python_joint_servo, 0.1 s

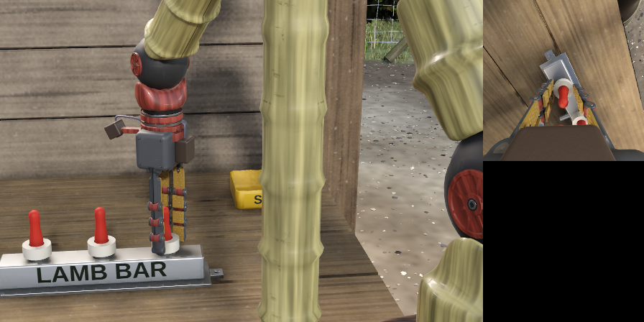R joints -34 34 29 72 0 45 139, 585 377 77, 0 0 -100, -97 26 0, 42. Torso joints 281. Camera -577 209 604, 94 4 -33, 4 -100 0
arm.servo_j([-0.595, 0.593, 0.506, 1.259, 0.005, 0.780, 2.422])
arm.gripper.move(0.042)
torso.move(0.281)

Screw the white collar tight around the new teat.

arm.servo_j([-0.596, 0.596, 0.505, 1.256, 0.005, 0.781, 2.527])
arm.gripper.move(0.030)
